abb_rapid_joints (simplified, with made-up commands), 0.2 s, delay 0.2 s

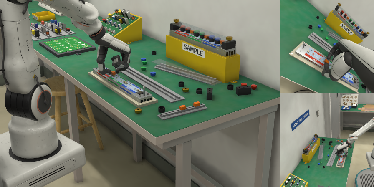R joints -20 -8 129 -43 40 46, 521 120 38, -5 2 -100, 97 -23 -6, 9, tips 25 45 154, 25 88 157, 9 63 98, -14 57 87, -31 57 79. Torso joints 334. Base. Camera -604 -1176 688, 64 66 -39, 71 -71 -3
MoveAbsJ [-20.2,-8.1,128.6,-42.6,40.1,45.9], v10, fine, tool0;
g_MoveTo 8.6;
Set_thumb [24.7,45.4,154.2];
Set_index [24.8,87.8,156.7];
Set_middle [9.2,62.9,98.1];
Set_ring [-14.1,57.2,87.1];
Set_little [-31.0,56.9,78.7];
Set_torso [334.2];
Set_base [0.0,0.0,0.0];

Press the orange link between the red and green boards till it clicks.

MoveAbsJ [-19.1,-11.7,131.2,-40.4,35.0,47.8], v80, fine, tool0;
g_MoveTo 7.7;
Set_thumb [24.7,45.5,154.2];
Set_index [24.7,87.7,156.6];
Set_middle [8.7,61.6,105.4];
Set_ring [-14.0,56.9,91.2];
Set_little [-29.7,55.9,84.1];
Set_base [0.1,0.0,0.0];
